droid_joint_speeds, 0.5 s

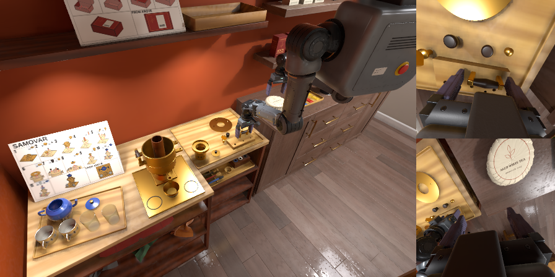R joints 18 -6 -36 87 20 -106 17, 464 1 1054, 0 0 -100, 0 -100 0, 94. L joints -5 -7 0 79 25 -73 -10, 375 223 829, 0 0 -100, 25 -97 0, 94. Torso joints 663. Base. Camera -565 763 1732, 71 -22 -67, -28 -96 3

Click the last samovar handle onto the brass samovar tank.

[0.00, 0.00, 0.00, 0.00, 0.00, 0.00, 0.00, 0.00, 0.00, 0.00, 0.00, 0.00, 0.00, 0.00, 0.00, 0.36, 0.000, 0.000, 0.000, 0.000]
